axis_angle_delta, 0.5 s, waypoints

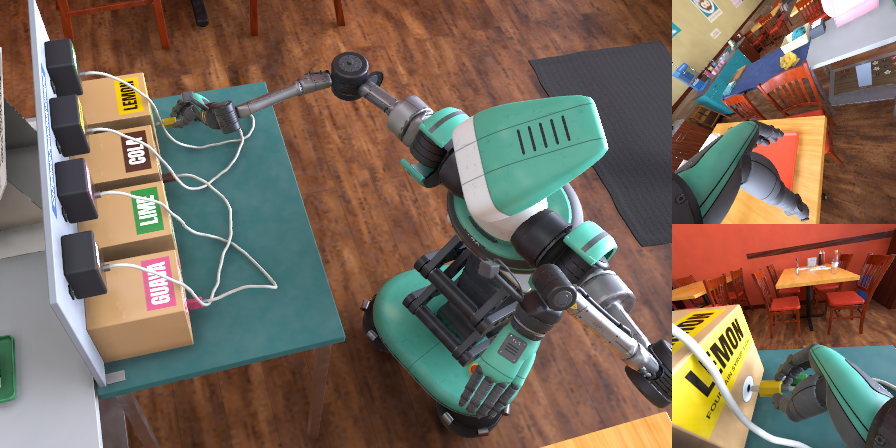R 486 -768 59, 54 -42 -73, -60 -80 2, 15, tips 15 31 124, 25 62 125, 6 60 127, -10 43 56, -22 42 51. L 488 269 320, 0 0 -100, -97 -24 0, 96, tips 15 12 123, 21 -106 124, 4 -106 125, -13 -107 122, -28 -104 102. Base. Camera 1030 405 1457, -40 -39 -83, -77 64 6

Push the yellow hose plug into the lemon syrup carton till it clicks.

right position: 2.4 -0.6 0.0; gripper: 0.0; thumb: 0.3 2.3 -0.9; index: -0.3 -1.1 -0.4; middle: 0.0 -1.3 -0.7; ring: 0.0 0.0 0.0; little: 0.0 0.0 0.0
left position: 0.0 0.0 0.0
base: 0.0 0.0 -0.1
